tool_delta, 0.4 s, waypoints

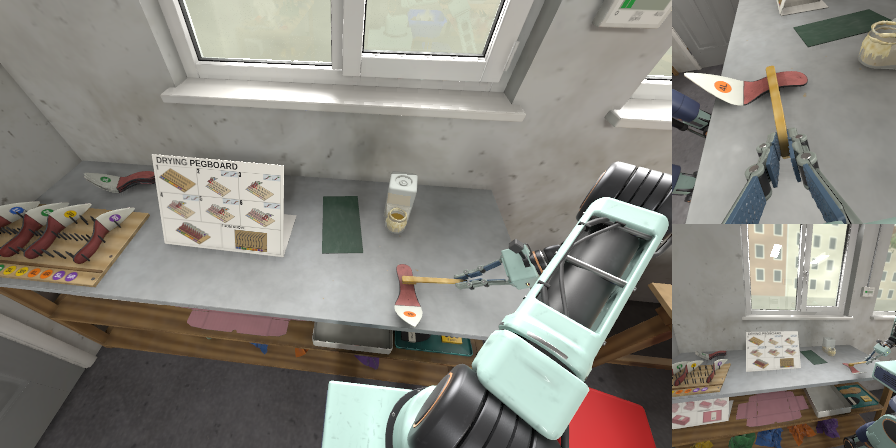R 373 715 404, -74 66 10, 6 -8 99, 13. Base. Head 6 49. Camera 763, 0 75 66, 100 0 0

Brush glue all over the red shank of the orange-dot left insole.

R509500515500499500497 B500500500 E499500
